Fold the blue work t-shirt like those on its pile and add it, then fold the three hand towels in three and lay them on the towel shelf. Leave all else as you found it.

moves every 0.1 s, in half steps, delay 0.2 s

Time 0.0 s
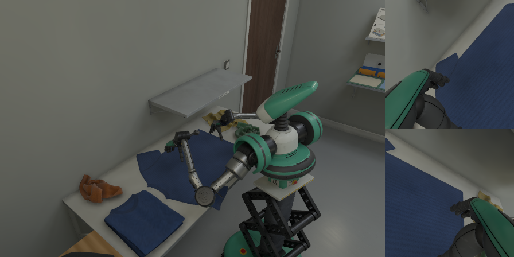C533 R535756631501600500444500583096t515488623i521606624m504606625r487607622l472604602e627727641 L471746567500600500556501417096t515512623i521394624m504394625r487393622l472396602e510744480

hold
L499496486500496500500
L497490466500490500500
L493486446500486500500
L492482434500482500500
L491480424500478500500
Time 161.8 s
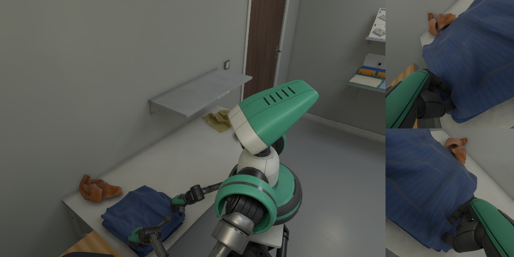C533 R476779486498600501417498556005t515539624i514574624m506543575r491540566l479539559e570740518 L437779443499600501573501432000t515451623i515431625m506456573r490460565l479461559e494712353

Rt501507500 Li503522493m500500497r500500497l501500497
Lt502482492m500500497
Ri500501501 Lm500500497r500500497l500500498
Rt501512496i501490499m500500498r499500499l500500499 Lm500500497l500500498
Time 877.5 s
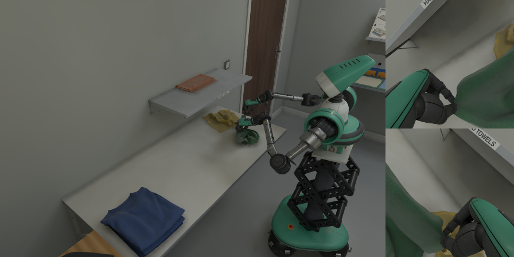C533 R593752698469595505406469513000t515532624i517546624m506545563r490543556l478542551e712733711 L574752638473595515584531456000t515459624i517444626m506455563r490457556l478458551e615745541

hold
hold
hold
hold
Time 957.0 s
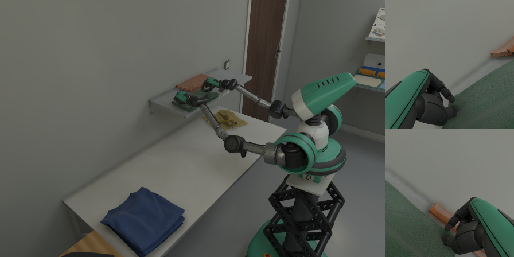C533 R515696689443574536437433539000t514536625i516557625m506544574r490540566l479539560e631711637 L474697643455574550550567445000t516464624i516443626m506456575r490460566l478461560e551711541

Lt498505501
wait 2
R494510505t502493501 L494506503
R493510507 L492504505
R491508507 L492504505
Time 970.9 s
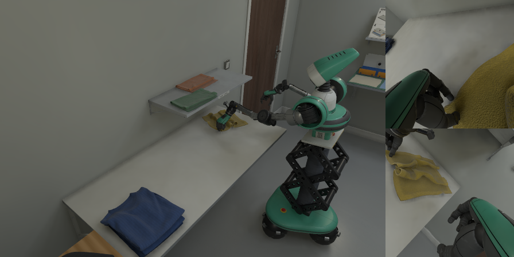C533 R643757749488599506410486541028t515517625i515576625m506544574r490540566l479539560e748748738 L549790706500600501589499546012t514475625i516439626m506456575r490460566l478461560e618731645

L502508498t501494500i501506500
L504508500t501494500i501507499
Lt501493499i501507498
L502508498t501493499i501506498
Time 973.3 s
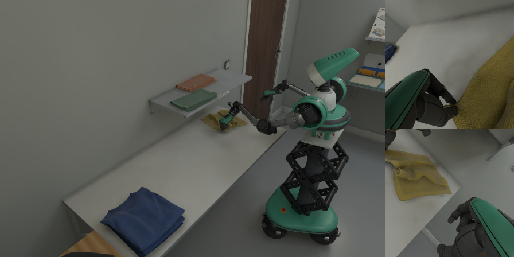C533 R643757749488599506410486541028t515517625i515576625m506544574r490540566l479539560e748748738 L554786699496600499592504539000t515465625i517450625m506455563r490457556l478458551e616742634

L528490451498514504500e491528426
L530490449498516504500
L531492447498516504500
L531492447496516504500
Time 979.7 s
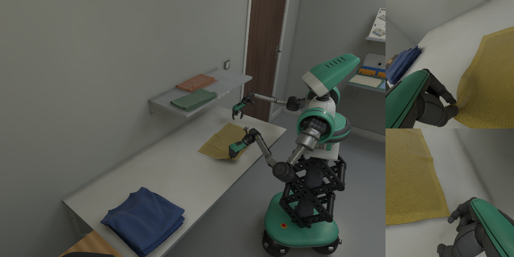C533 R584782734500600500402500482028t515517625i515576625m506544574r490540566l479539560e687742714 L559782605483599497597517519000t515465625i517450625m506455563r490457556l478458551e618751531

L506498528500504500500 B501503513
L507500532500506500500 B501504514
L507500536500506500500 B501504516
L508500539502508500500 B502505517
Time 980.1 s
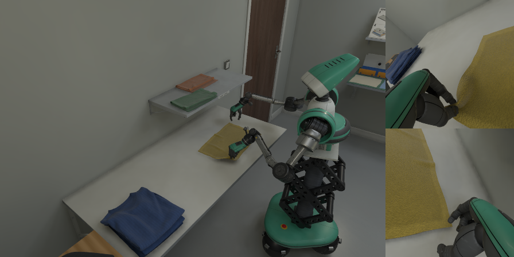C533 R578782729500600500402500478028t515517625i515576625m506544574r490540566l479539560e681742713 L559782605483599497597517519000t515465625i517450625m506455563r490457556l478458551e619753531

L508498541502508500500 B502505518
L508498545500508500500 B502505519
L508500545500508500500 B501505520
L510500549500510502500e489504531 B501506522
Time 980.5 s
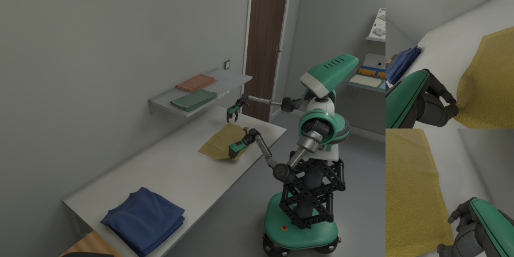C533 R571782722500600500403500474028t515517625i515576625m506544574r490540566l479539560e676742711 L558782606484599497597517519000t515465625i517450625m506455563r490457556l478458551e619754532

L511498551500510502500e489502533 B502506523
L511498551500510500500e489504537 B502506523
L511500555502510500500e491506537 B502507524
L511500557502510500500e491506539 B502507525
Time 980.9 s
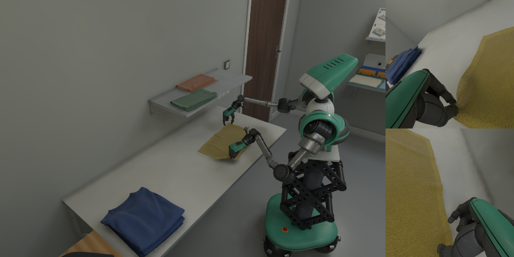C533 R562781712500600500405500468028t515517625i515576625m506544574r490540566l479539560e667742708 L559782606483598497597517519000t515465625i517450625m506455563r490457556l478458551e620756532

L513498555500510500500e491504539 B502507525
L513500555500510500500e491502539 B502507525
L513500557500510500500 B502507525
L511498557500510500500 B502506526
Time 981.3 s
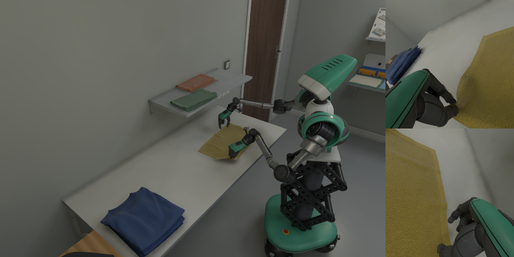C533 R553782700500600500408500461028t515517625i515576625m506544574r490540566l479539560e658742703 L558782606483599497597517519000t515465625i517450625m506455563r490457556l478458551e621757533

L511498559502510500500 B502507526
L513500559502510500500 B502507525
L513500555500510500500 B503507525
L511498553500510500500 B502506525
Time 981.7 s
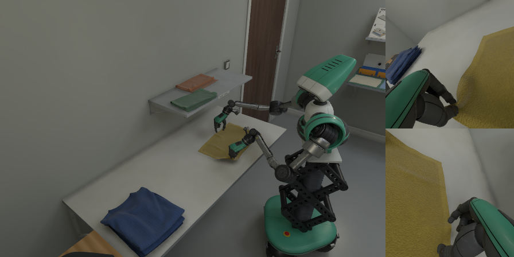C533 R544782687500600500411500454028t515517625i515576625m506544574r490540566l479539560e649742698 L559782606484599497597517519000t515465625i517450625m506455563r490457556l478458551e623757534

L509498553500510500500 B502506524
L511500553500510502500 B502506523
L513498551500510502500e491494529 B502506522
L510500549502510500500 B502506522
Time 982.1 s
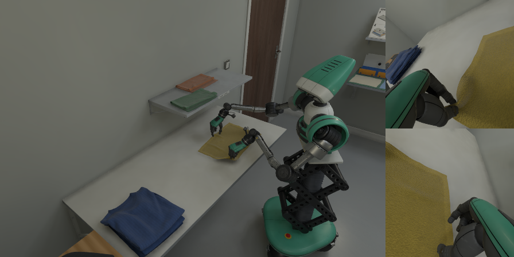C533 R537782674500600500415500448028t515517625i515576625m506544574r490540566l479539560e641742693 L558782605484599497597517519000t515465625i517450625m506455563r490457556l478458551e625757535

L508498545502508500500 B502506521
L510500543500508500500 B502506520
L508498541500508500500 B501505518
L507498537500506500500 B501504517
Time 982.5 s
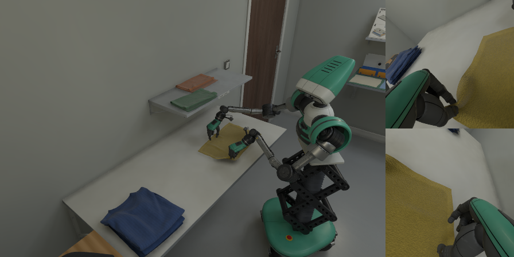C533 R531782662500600500418500443028t515517625i515576625m506544574r490540566l479539560e633742687 L558782605483599497597517519000t515465625i517450625m506455563r490457556l478458551e626757535

L509498535500506500500 B501504515
L507500534500506500500 B501504514
L504500528 B501504513
L504498524500504500500 B501503511
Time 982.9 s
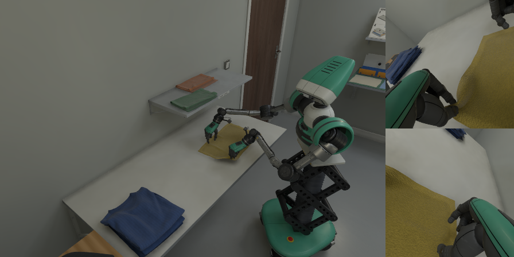C533 R527782652500600500421500439028t515517625i515576625m506544574r490540566l479539560e627742681 L559782605483599497597517519000t515465625i517450625m506455563r490457556l478458551e628756536

L504500520500504500500 B501502509
L504500518500504500500 B501502508
L503500516 B501502506
L503498510 B501501504
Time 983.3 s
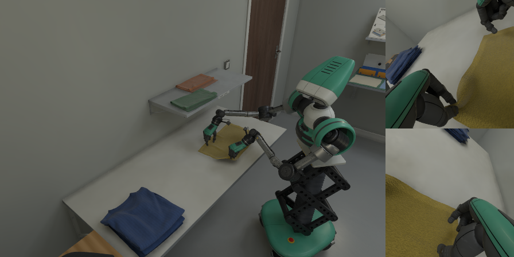C533 R525782647500600500423500437028t515517625i515576625m506544574r490540566l479539560e624742679 L558782605484599497597517519000t515465625i517450625m506455563r490457556l478458551e628756536

hold
hold
hold
hold
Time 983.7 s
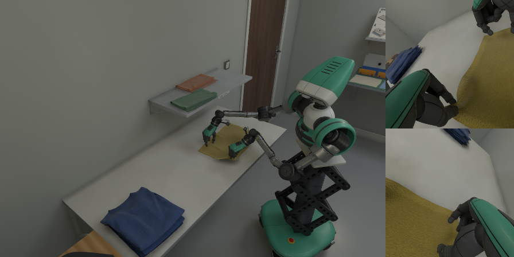C533 R524782645500600500423500436028t515517625i515576625m506544574r490540566l479539560e623742678 L558782605484599497597517519000t515465625i517450625m506455563r490457556l478458551e629756536

hold
R492500495
R483500491500498500500
R475500488500496500500
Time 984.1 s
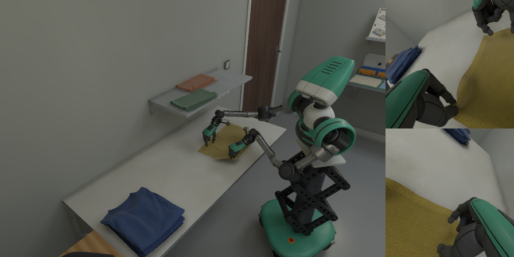C533 R524782645500600500423500436028t515517625i515576625m506544574r490540566l479539560e623742678 L558782605484599497597517519000t515465625i517450625m506455563r490457556l478458551e629756536

R471502487500496500500
R469506487500496500500
R471508487500494500500
R471508487500494500500
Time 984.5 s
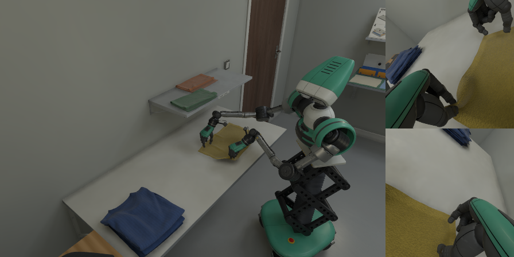C533 R519782643501600500425500434028t515517625i515576625m506544574r490540566l479539560e618739673 L558782605484599497597517519000t515465625i517450625m506455563r490457556l478458551e629756536

R473510486500494502500
R477512488500496502500
R479516490500496500500
R483518491
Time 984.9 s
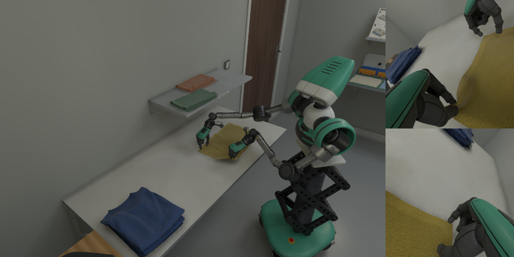C533 R513784640500600500428500431028t515517625i515576625m506544574r490540566l479539560e612735666 L558782605484599497597517519000t515465625i517450625m506455563r490457556l478458551e629756536

R487522491500498500500
R492522495500498502500
R494520497
hold
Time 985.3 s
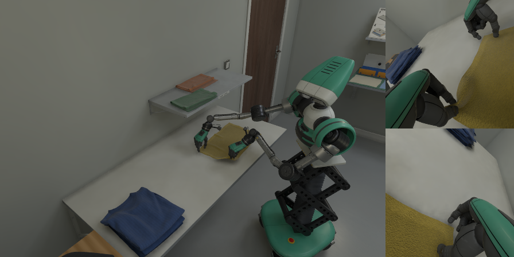C533 R509789638501600500429500430028t515517625i515576625m506544574r490540566l479539560e607730659 L558782605484599497597517519000t515465625i517450625m506455563r490457556l478458551e629756536

hold
Rt500502500
R500508500
hold
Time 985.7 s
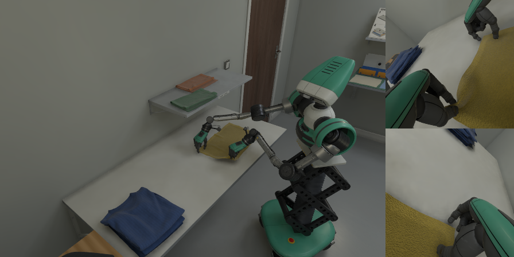C533 R509790638500600500429500429029t515516625i515576625m506544574r490540566l479539560e606728656 L559782605483599497597517519000t515465625i517450625m506455563r490457556l478458551e629756536

Rt500505500i500497500
R502508502t500506500i500495500
R502508504i500495500
Rt500506500i500495500
R502508504t500506500i500495500
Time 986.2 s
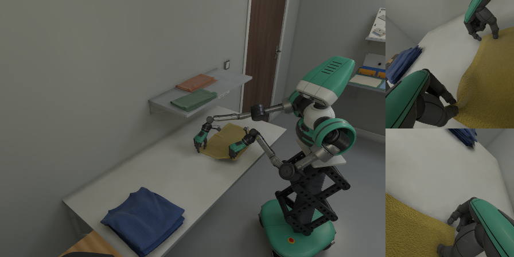C533 R509790638500600500429500429026t515517625i515572626m506544574r490540566l479539560e606728657 L558782605483599497597517519000t515465625i517450625m506455563r490457556l478458551e629756536

Ri500495500
R504510504t500506500i500495500
Rt499507500i500494500
R504510504t499507499i500494500
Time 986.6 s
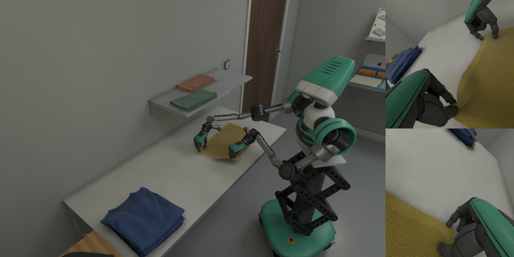C533 R509790638500600500429500429021t516520625i515567626m506544574r490540566l479539560e606729657 L558782605483599497597517519000t515465625i517450625m506455563r490457556l478458551e629756536

Rt499508499i500494500
R504510504t500508499i500494500
Rt500506500i500494500
R504510504t501501500i501493500
